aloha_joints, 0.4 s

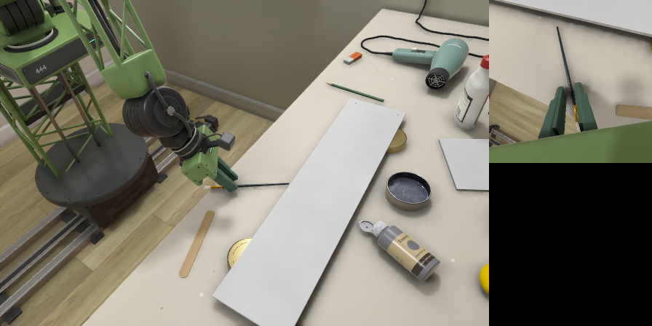R joints 12 51 104 -100 -22 -122, 943 -95 7, 41 29 -87, 57 -82 0, 17. Torso joints 569. Camera 1303 -467 603, -46 53 -72, 81 58 -9
[0.206, 0.882, 1.815, -1.745, -0.379, -2.130, 0.16, 0.569]

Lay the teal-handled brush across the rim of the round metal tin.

[0.182, 0.905, 1.765, -1.758, -0.382, -2.087, 0.16, 0.569]
